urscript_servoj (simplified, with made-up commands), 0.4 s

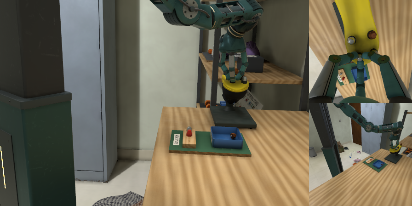R joints 19 45 53 40 -99 80, 619 -107 1004, 13 -3 -99, -10 -100 2, 14, tips 0 -17 153, 12 7 153, -12 7 153. Torso joints 814. Base. Camera -434 -690 1207, 71 66 -25, 68 -73 1
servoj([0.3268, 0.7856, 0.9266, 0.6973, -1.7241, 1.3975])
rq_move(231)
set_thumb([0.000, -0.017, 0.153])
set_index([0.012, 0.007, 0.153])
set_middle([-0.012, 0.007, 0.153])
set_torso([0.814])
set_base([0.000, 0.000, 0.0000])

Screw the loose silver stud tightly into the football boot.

servoj([0.2939, 0.5589, 1.3259, 0.5328, -1.2862, 2.2669])
rq_move(255)
set_thumb([0.000, -0.003, 0.147])
set_index([-0.001, -0.001, 0.145])
set_middle([0.001, -0.001, 0.145])
